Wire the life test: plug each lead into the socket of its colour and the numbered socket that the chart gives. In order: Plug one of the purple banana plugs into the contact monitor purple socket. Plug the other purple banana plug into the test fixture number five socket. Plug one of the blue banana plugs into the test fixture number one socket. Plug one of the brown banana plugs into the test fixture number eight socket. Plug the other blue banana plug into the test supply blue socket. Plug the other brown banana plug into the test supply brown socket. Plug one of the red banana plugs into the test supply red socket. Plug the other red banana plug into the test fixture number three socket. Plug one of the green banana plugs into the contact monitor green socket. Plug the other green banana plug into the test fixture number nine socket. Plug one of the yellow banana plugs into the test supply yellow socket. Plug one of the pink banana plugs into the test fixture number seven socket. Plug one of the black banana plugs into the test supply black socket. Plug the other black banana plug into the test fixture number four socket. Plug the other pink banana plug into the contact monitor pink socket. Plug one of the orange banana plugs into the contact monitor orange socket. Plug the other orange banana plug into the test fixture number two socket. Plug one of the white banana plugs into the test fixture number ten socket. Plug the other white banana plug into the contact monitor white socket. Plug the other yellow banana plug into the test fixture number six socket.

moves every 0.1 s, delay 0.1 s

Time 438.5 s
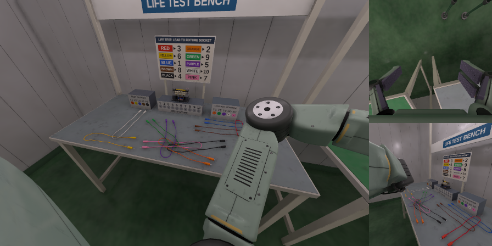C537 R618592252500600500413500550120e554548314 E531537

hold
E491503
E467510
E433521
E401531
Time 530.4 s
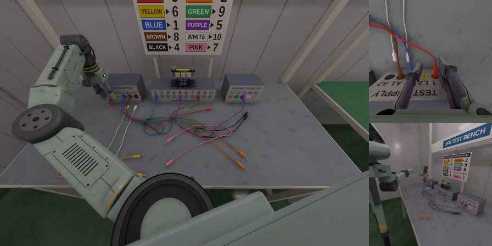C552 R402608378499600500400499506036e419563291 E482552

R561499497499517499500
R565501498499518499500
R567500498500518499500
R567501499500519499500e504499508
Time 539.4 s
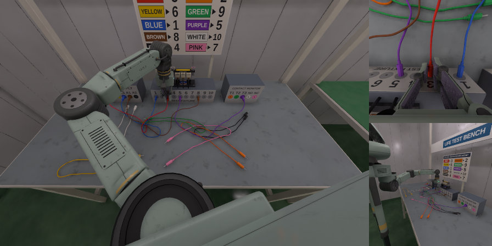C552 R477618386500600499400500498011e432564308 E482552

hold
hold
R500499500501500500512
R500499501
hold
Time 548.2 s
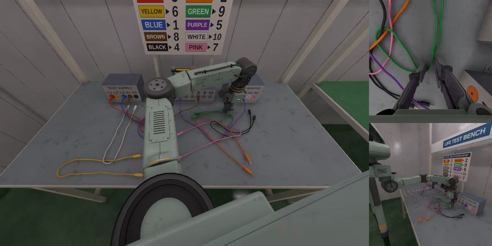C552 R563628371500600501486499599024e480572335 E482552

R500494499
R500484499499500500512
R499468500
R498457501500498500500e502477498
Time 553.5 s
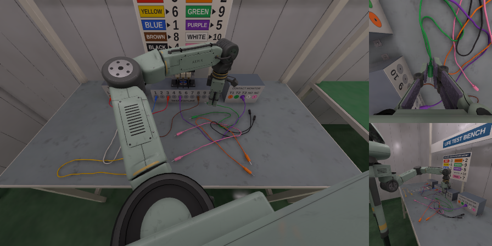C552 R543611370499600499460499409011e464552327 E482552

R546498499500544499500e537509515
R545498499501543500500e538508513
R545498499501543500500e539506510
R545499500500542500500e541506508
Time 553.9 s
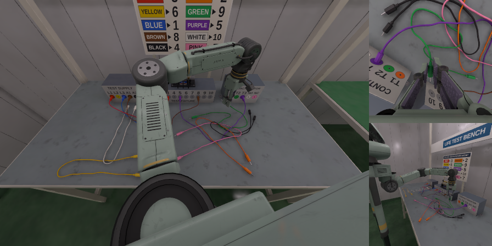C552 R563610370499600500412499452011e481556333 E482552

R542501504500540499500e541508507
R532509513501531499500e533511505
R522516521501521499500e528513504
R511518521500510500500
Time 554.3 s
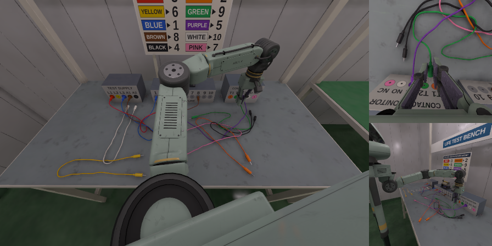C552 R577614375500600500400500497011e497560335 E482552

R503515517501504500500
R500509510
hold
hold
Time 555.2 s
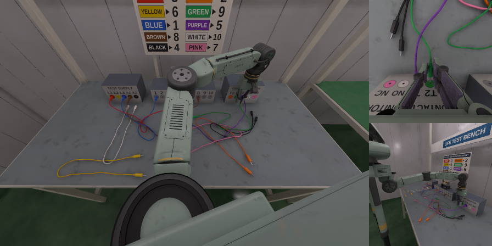C552 R578618380500600501400500500011e499563336 E482552

R500499503
R500500503
R500500504
R500500505
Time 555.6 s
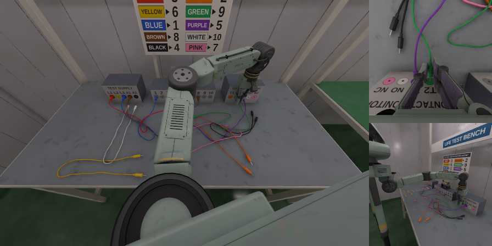C552 R578617381500600501400500499011e500563336 E482552

R500500506
R500500507
R500500507
R500500508
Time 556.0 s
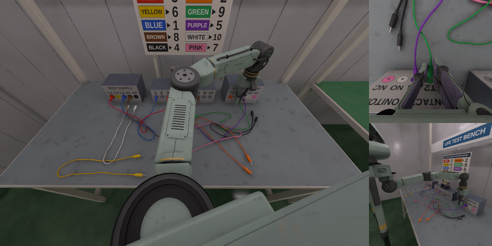C552 R578617383500600500400500499011e502563336 E482552

R500500508
R500500510
R500500511
R500500512
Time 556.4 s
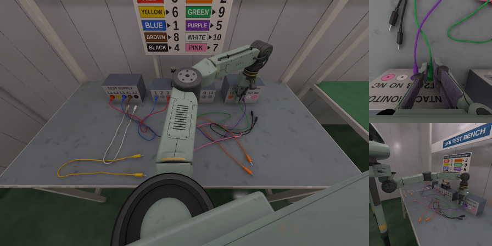C552 R578617385499600498400499499011e503564336 E482552

R500500513
R500500514
R500500515
R500501499501500500500
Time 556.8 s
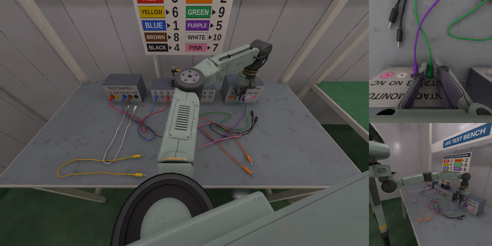C552 R578617387499600498400499499012e505564336 E482552

R500501498501500499500
hold
R500500498500500500500
hold
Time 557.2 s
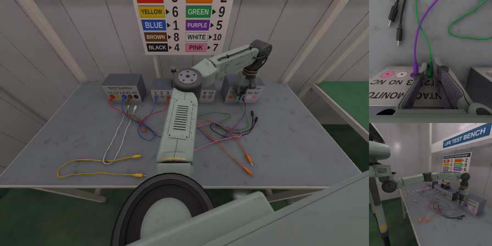C552 R578617386500600499400500499011e504564336 E482552

hold
R499500498501500500500
R499500497
hold
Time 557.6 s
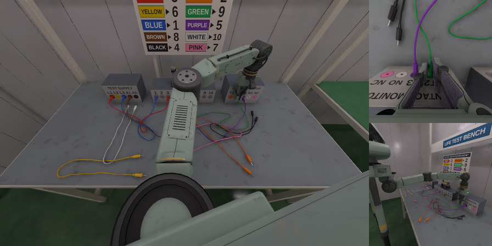C552 R578618386500600501400500499011e503564335 E482552

R500499497
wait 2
R500499497499500500512
R500499498
hold
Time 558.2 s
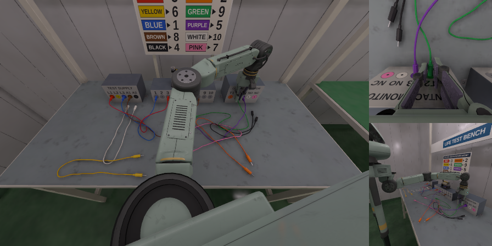C552 R578617386500600501400500499019e503564336 E482552

hold
hold
hold
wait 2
R499494495
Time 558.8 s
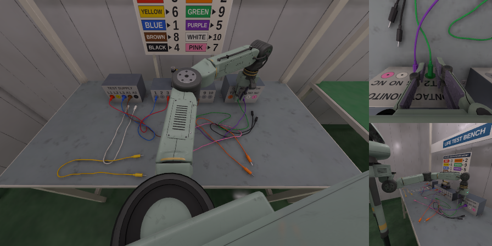C552 R578617386500600500400500499024e503564336 E482552

R498486489500498500513
R493479483499493500500
R485478479499486500500e477484498
R474485481499475500500e467485497
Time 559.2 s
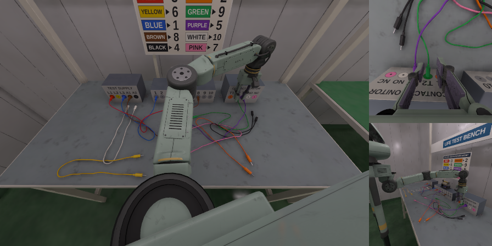C552 R576611380500600500400500492032e500562335 E482552

R463494485499465500500e458491496
R457500489499460500500e455494494
R457501489499459500500e455493491
R455501488499458501500e455492488
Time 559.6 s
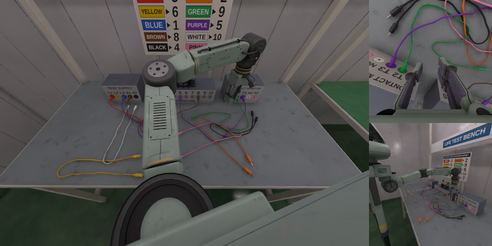C552 R558608373500600500422500438037e478556332 E482552

R456500488499458500500e458491486
R456501489499458500500
R456501489499458501500
R456501489500458501500e462490479
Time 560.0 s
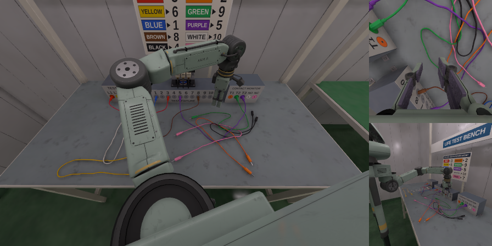C552 R542609369501600500464500407037e464553327 E482552

R457502488500458501500e463490477
R460508489499462500500e468493478
R466514491499467500500e473495480
R477518494499478500500e485490485
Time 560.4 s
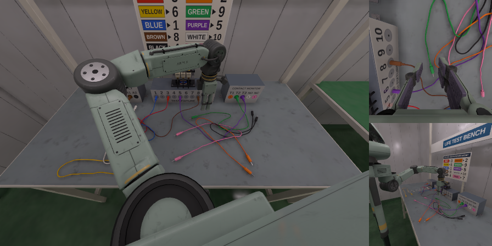C552 R524611364500600500522500402037e449550318 E482552

R490517497499490500500e498482491
R497510499500497501500e503485496
R499503500e503493499
R500501500500500500500
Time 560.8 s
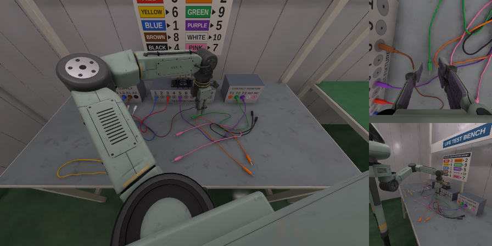C552 R520617363500600500536500407037e445545313 E482552

hold
hold
hold
R497504500500499500484e500497498
R495510499e500493496
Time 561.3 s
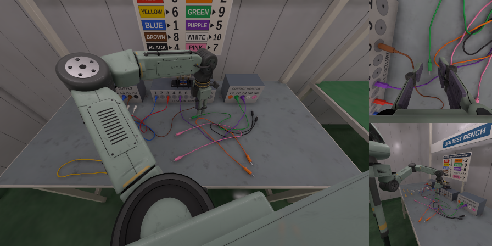C552 R520617363500600499537499407037e445544313 E482552

R494518499500499500500e501492497
R495524499500499500500e502493498
R497522499500499500500e503496500
R499515499e503498501
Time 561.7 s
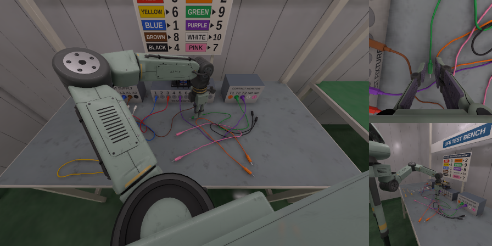C552 R518626362500600499538499407021e446541312 E482552

Re502498500
R500501500500500500480
R500500500
hold
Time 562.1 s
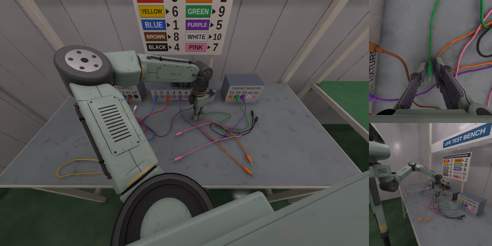C552 R518628362500600499538499408017e447540312 E482552

hold
hold
hold
hold
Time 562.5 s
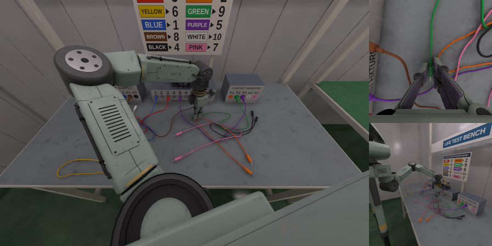C552 R518628362500600499538499408011e447541312 E482552

R500493500
R500484501501501500500e496500498
R501472501501505500500e493507499
R503465502500512500500e492513501
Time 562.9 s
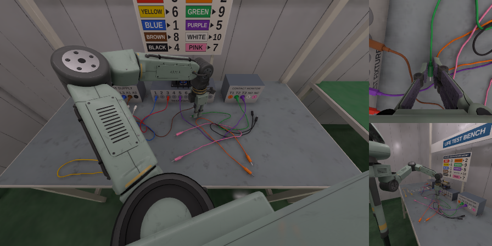C552 R518623362500600500537500407011e446541312 E482552

R506470503499525500500e498513505
R508480505500536500500e504510508
R510490506500544501500e507510510
R511495506500548501500e508512511
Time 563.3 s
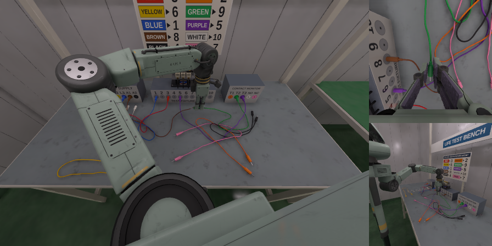C552 R520612364500600500496500400011e445545313 E482552

R512497507500550500500e508513511
R511498506500550500500e508511510
R511498506501550500500e508511510
R511498507501551500500e509512510
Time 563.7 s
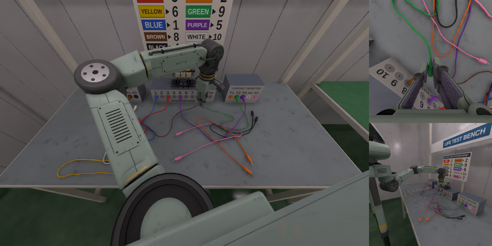C552 R525611367500600500430500429011e448550318 E482552

R511500510500548500500e510512510
R510504513500543500500e512513511
R507511519500531500500e512514511
R504516523501519500500e512513510
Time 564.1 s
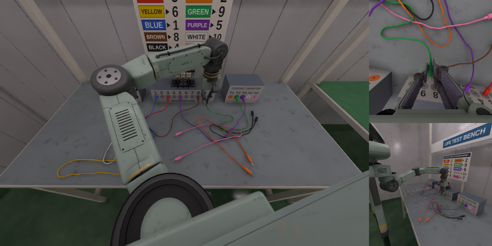C552 R530612373500600500400500491011e454557324 E482552

R502515521501510500500e509510507
R501512516e507507505
R500506508
R500502502
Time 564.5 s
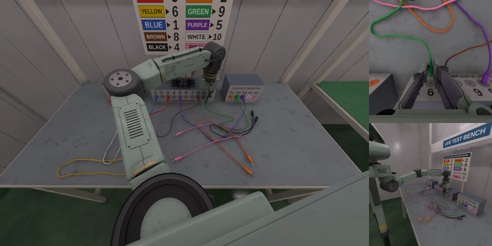C552 R530617380500600501400500500011e457560326 E482552

hold
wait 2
R500499501
R500499503
R500499505499499500500
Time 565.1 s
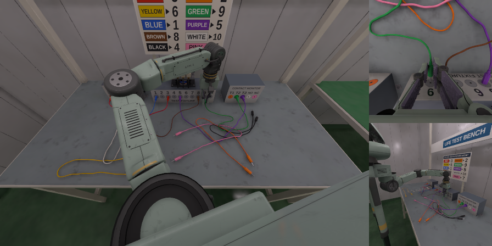C552 R530617380500600501400500500011e457560326 E482552

R500500506
R500500506500500500500
R500500505
R500500506
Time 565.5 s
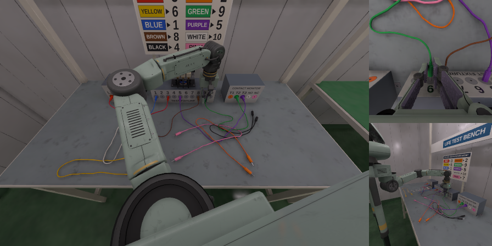C552 R530617382500600500400500499011e459561327 E482552

R500500507
R500500508
R500500507
R500500509
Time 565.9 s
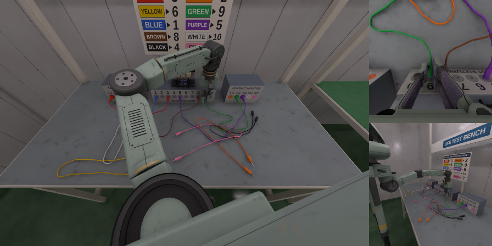C552 R530617384500600499400500499011e460561328 E482552

R500500510
R500500512
R500500512
R500500513
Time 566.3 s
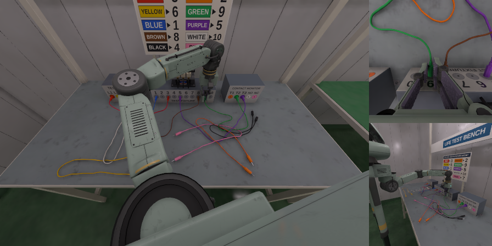C552 R530617386500600498400500499011e462562329 E482552

R500500514
R500501500500500500500
hold
hold
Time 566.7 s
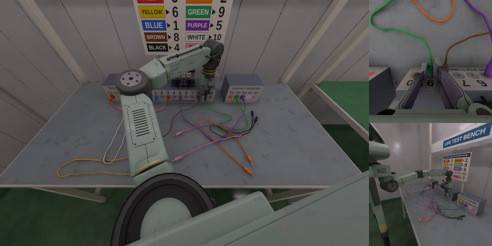C552 R530617386499600497400499499011e462562329 E482552

hold
hold
hold
R500501500
R500501499
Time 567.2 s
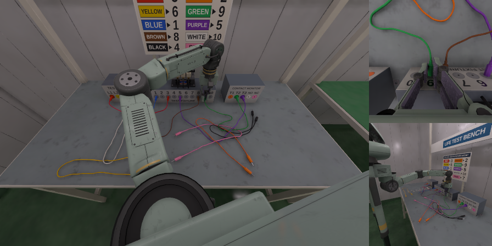C552 R530617386499600497400499499011e462562329 E482552

hold
hold
R500501499499500500512
R500501500499500499500
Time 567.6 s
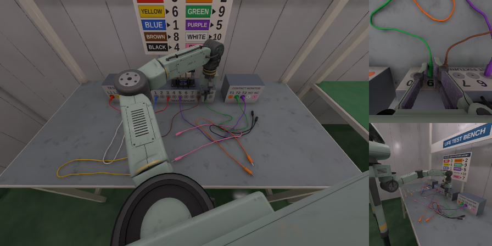C552 R530617386499600498400499499012e462562329 E482552

hold
hold
hold
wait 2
R500494496501500500500
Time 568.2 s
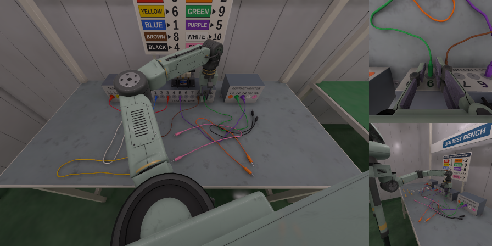C552 R530617386500600497400500499024e462562329 E482552

R500488490501500500513
R501481478502498500500
R502478466502496500500e483483488
R505484454501492500500e482483487
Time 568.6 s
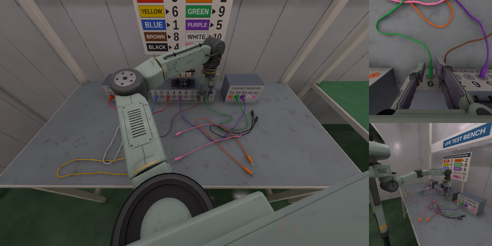C552 R530613381500600499400500498028e459560327 E482552

R507494446500488500500e483487487
R508504442499486500500e484491488
R507510442499485500500
R507514449499486500500
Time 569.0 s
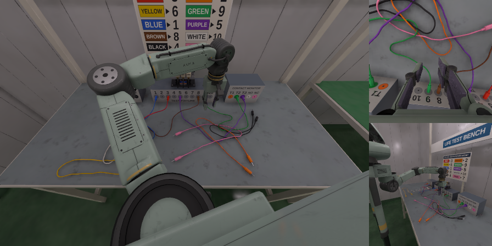C552 R533609359500600501402500482036e451554321 E482552

R506517456499487500500
R505514469498490500500
R503510481498494500500e499499499
R502505491
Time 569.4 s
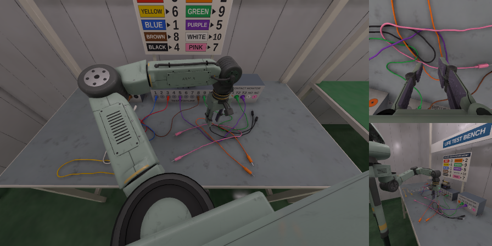C552 R536615341500600501406500465036e448554319 E482552

R500502497500499500500
hold
hold
hold
